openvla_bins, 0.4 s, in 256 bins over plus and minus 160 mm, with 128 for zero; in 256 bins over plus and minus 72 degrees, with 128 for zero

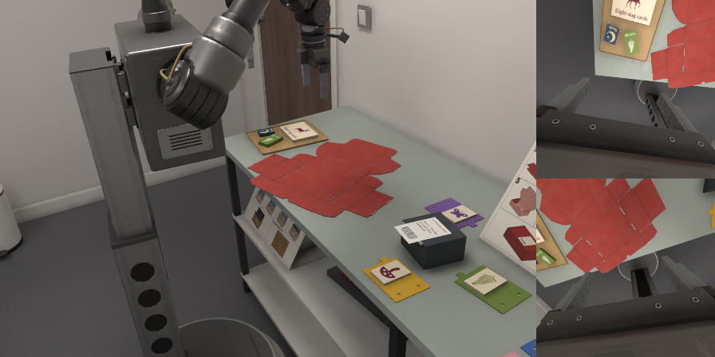R 132 -256 1390, 8 87 48, 33 43 -84, 110. L -79 -416 1742, 8 87 48, 33 43 -84, 110. Base. Camera 809, -8 -87 -48

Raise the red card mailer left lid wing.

128 128 128 128 128 128 255 128 128 127 128 128 128 255 128 128 140
